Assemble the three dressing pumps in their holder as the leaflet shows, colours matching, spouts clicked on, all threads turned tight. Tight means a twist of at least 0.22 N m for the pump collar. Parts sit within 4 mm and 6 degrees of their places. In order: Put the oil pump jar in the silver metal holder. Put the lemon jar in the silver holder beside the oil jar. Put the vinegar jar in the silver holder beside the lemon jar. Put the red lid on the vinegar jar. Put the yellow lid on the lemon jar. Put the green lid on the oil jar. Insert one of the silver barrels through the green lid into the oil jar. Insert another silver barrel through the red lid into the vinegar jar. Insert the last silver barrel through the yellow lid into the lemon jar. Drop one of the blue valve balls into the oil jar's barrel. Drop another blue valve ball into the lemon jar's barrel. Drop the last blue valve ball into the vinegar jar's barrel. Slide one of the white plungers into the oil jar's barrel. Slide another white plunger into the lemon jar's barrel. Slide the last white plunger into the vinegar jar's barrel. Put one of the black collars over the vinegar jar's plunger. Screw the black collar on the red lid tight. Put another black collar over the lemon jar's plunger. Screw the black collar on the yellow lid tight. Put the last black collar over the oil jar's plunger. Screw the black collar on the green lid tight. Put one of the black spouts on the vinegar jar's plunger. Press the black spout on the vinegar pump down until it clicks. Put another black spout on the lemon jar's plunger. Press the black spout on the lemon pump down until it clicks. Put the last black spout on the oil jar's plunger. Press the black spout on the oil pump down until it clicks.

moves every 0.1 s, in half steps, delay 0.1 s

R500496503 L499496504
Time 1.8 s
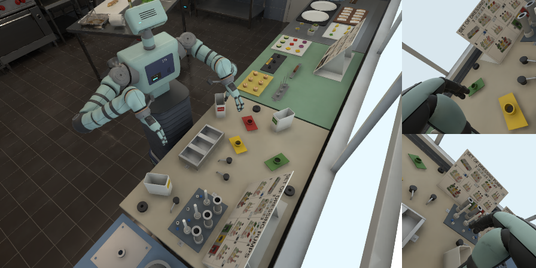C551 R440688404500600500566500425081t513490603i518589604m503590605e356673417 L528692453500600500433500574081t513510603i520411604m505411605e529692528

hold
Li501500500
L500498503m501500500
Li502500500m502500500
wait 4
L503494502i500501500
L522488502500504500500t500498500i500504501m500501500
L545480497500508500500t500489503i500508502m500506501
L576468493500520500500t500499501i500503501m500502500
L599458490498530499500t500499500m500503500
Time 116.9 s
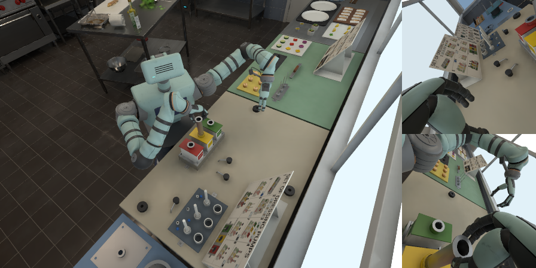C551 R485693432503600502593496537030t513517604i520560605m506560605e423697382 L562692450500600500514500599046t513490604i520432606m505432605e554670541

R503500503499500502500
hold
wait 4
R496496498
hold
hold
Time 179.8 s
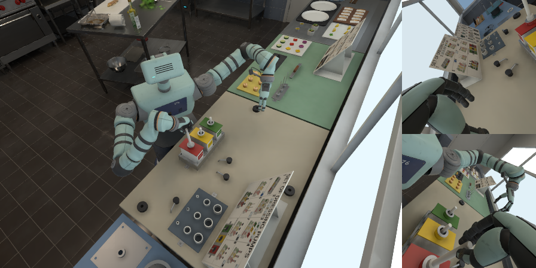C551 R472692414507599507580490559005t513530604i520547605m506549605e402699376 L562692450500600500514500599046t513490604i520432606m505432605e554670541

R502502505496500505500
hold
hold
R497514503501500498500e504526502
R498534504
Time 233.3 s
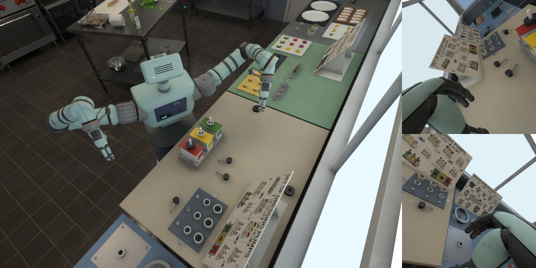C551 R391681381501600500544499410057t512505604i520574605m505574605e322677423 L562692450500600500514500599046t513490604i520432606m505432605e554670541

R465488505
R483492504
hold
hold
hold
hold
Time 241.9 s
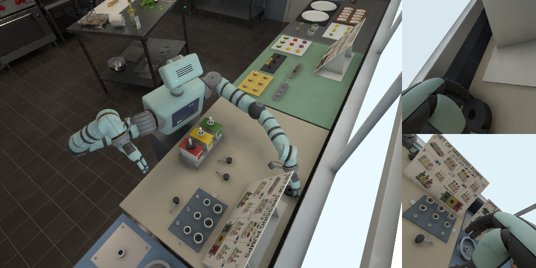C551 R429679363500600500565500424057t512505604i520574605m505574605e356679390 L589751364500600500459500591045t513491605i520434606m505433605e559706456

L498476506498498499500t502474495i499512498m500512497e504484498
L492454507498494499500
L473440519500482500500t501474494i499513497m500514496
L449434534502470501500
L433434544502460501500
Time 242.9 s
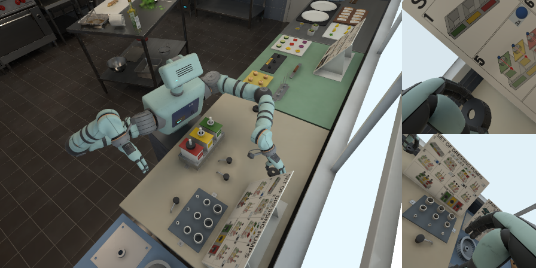C551 R429679362500600500565500424057t512505604i520574605m505574605e355679390 L564724378499600499416500555041t512488605i521435605m506434605e564683464

L449444534503468500500
L459456527504478501500t503474494i498512498
L470466520503486502500
L478474516502492501500
hold
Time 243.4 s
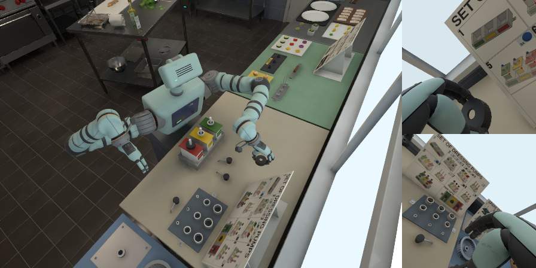C551 R429679362500600500565500424057t512505604i520574605m505574605e355679390 L553712385499600500406499533041t513488605i520435605m506434605e559670462

L496494505
hold
hold
hold
B496496505
B490488514
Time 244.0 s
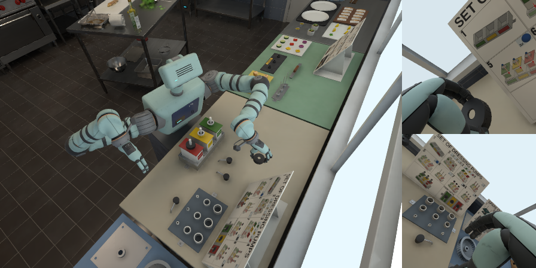C551 R429679362500600500565500424057t512505604i520574605m505574605e355679390 L552712385499600501406499533041t513488605i520435605m506434605e559670462

B483480523
B476473532
B471466539
B467460546
B463456552
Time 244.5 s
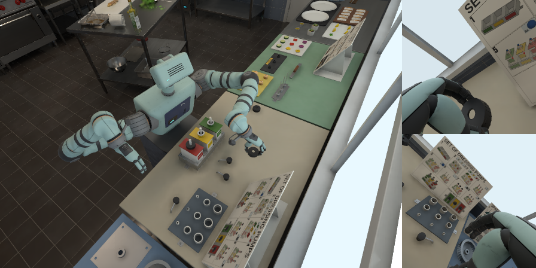C551 R425679361500600500573500432057t512505604i520574605m505574605e347679378 L544711398499600500402499521041t513488605i520435605m506434605e539670477

B460452556
B459450557
B459450557
B459451557
B461453554
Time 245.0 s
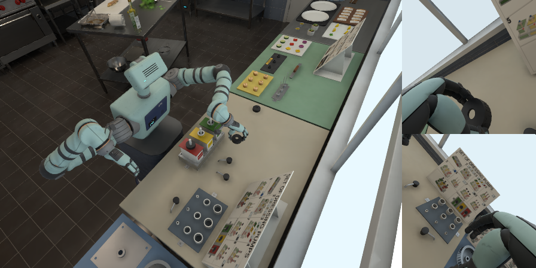C551 R419679357500600500585500448057t512505604i520574605m505574605e340679361 L528711417499600500400499502041t513488605i520435605m506434605e511670492

B465457549
B469463543
B474469535
B480477527
B486485518
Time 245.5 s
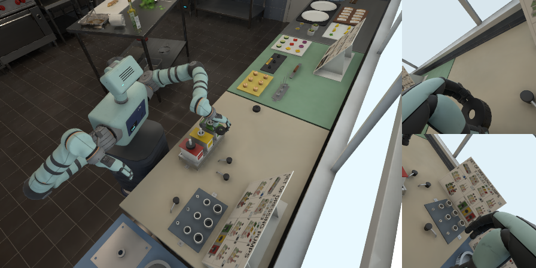C551 R413679352500600500594500465057t512505604i520574605m505574605e336679340 L509711431499600500401499483041t513488605i520435605m506434605e477670503

B493492509
hold
hold
hold
hold
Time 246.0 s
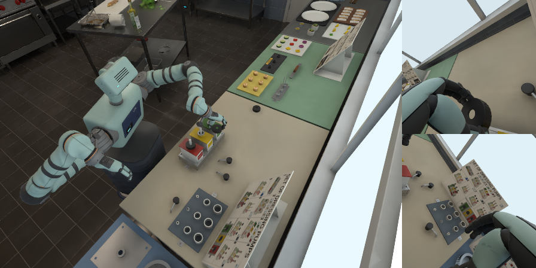C551 R413679352499600500594501467057t512505604i520574605m505574605e335679338 L508712433499600500402499480041t513488605i520435605m506434605e474670503

hold
hold
hold
hold
L482490503500496500500
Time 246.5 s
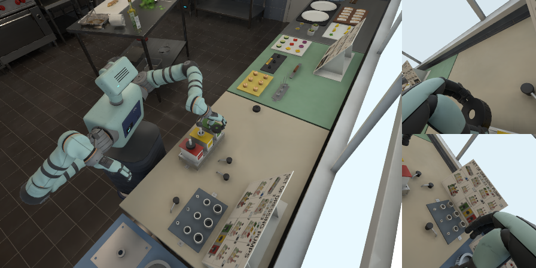C551 R413679351500600500594500467057t512505604i520574605m505574605e335679338 L507711433499600500402499481041t513488605i520435605m506434605e474670503

L461478505500492500500
L442470506500486500500
L433466505499482503500
L438468506501482502500
L448472506501484502500
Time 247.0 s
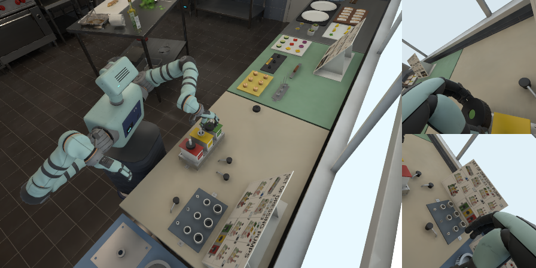C551 R412679351500600500594500467057t512505604i520574605m505574605e335679338 L494705433499600499405498469041t513488605i520435605m506434605e468658501

L460480503501490502500
L473486502501494502500
L484490504
hold
hold
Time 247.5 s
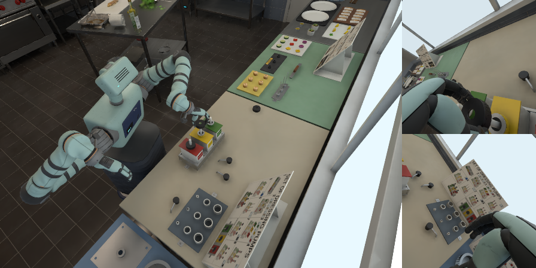C551 R413679351500600500594500467057t512505604i520574605m505574605e335679338 L486702433498600500407498463041t513488605i520435605m506434605e465652500

hold
L498514501500500504500
L498530501500500506500
L501534502500500504500
L501532502
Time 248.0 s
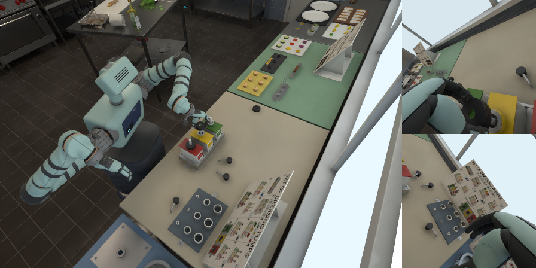C551 R413679351500600500594500467057t512505604i520574605m505574605e335679338 L486707433495600500407495463041t513488605i520435605m506434605e466655499

L499526503
L497518503
hold
hold
L499498503
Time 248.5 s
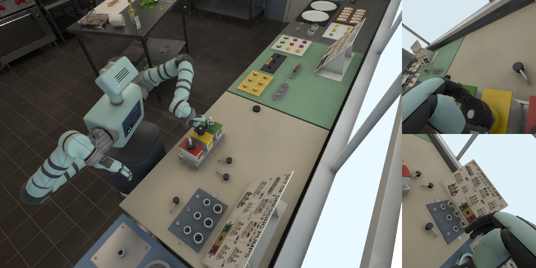C551 R413679351500600500594500467057t512505604i520574605m505574605e335679338 L486712433494600500407495463041t513488605i520435605m506434605e468657499

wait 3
L498508501503496497500
L497520499509492494500
L497522499507492495500e491498473
L498514501501492497500
L500508504500492500500
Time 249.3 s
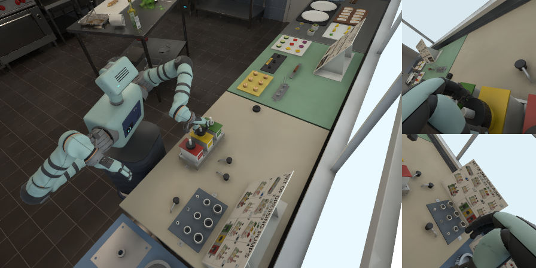C551 R413679351500600500594500467057t512505604i520574605m505574605e335679338 L486717432497600503409499458041t513488605i520435605m506434605e466657495

L498506505500494500500
L497500503500512500500t501474494i500512499m499514497
L497500503500534500500
L499500503498556501500
L497500503498576501500
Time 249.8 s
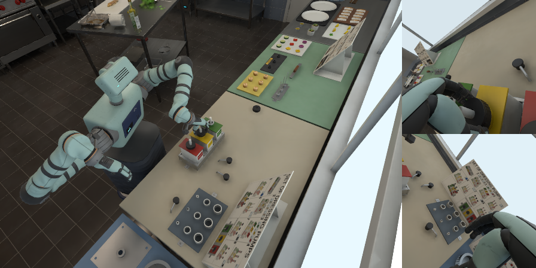C551 R413679351500600500594500467057t512505604i520574605m505574605e335679338 L486718433498600504404499471041t513488605i521435606m505434605e470660500

L497502503500592500500e544582577
L498502505500602500500
L498502505499606503500
L498502505499608503500
L499500507498608501500
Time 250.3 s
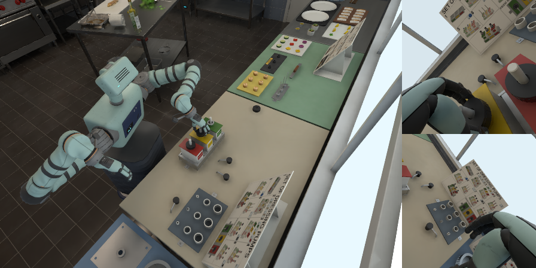C551 R413679351500600500594500467057t512505604i520574605m505574605e335679338 L486718433501600504419498559041t513488605i521435606m505434605e478683520

L499500507497608499500
L500500506499608498500
L501500504500606500500e503560490
L501500504498606501500
L502500506498608501500
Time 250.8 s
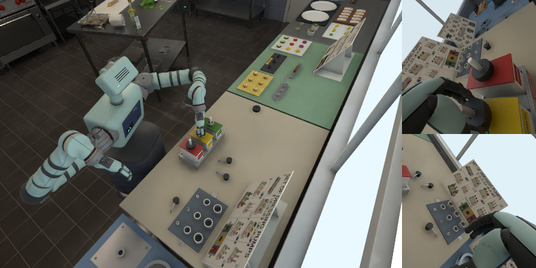C551 R413679351500600500594500467057t512505604i520574605m505574605e335679338 L486718433505600502498499600041t514488605i522435606m505434605e479697525

L504500505500608500500
L503500503500604500500
L501500502500586500500
L501500502499562498500
L501500502499532498500
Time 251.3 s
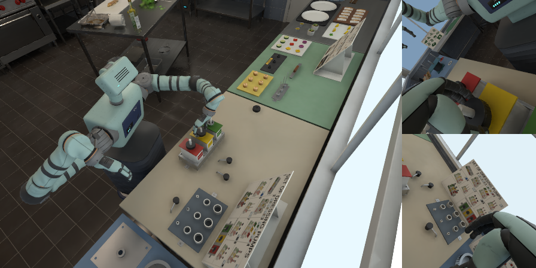C551 R413679351500600500594500467057t512505604i520574605m505574605e335679338 L486718433503600496584500555041t514488605i522435606m505434606e479698507

L499498503500510500500
hold
hold
L499500503501506497500t500481496i498509498m500511497
L499500503501508497500t500493499i499503499m500504499
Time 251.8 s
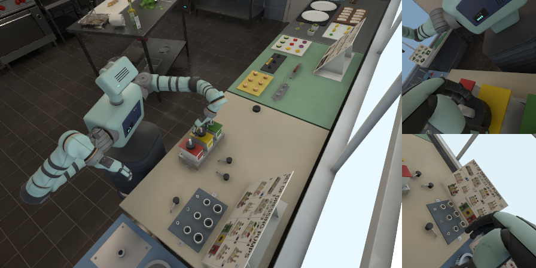C551 R413679351500600500594500467057t512505604i520574605m505574605e335679338 L486718433502600496588500547041t514488605i522435606m505434606e479698506

L501498502500496500500t500501500i500499500m500499500
L501498502500482500500t500501500i501499500m500498500
L500500504500466500500t500501500i501498500m500498500
L500498504500448500500t500502500i500498500m500498500
L500496504501424502500t500505500i500494500m500495500
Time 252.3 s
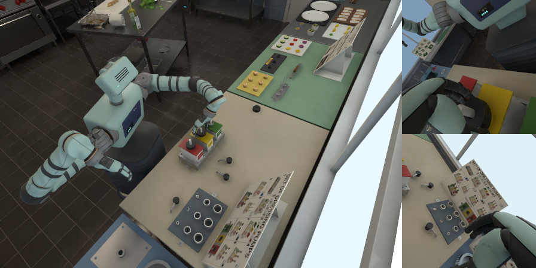C551 R413679351500600500594500467057t512505604i520574605m505574605e335679338 L486719433503600498579499561047t514491605i522432605m505431606e480699511

L497498503501404502500t500505500i498492500m500494500e499512563
L497498503499396503500t499503500i499495500m500496500
L499496503498394501500i499499500m500499500
L498496501498394501500
L496496501499394503500e497456519
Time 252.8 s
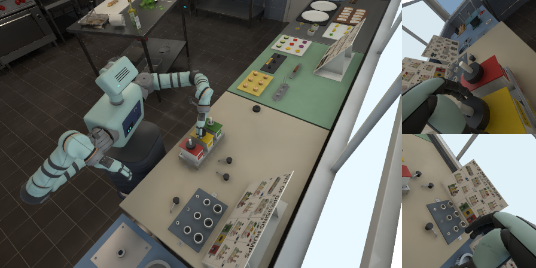C551 R413679351500600500594500467057t512505604i520574605m505574605e335679338 L487718434503600502497499600057t513496605i521425606m505426606e479695526

L498498501499394503500
L498498501498394501500
L499496503497394499500
L499496503497394499500
L499496503500394500500
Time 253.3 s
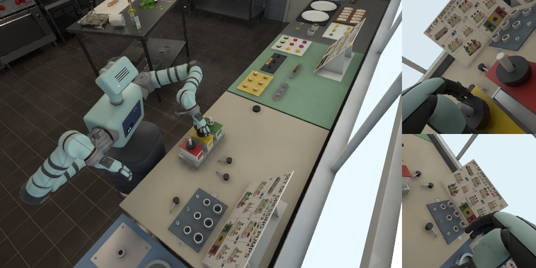C551 R413679351500600500594500467057t512505604i520574605m505574605e335679338 L486719433500600501419499558057t513496605i520426606m505426606e478681521

L499494503502396499500
L499494503501408497500
L499494503501424497500
L499496503502442499500
L497496503502458499500e469466454
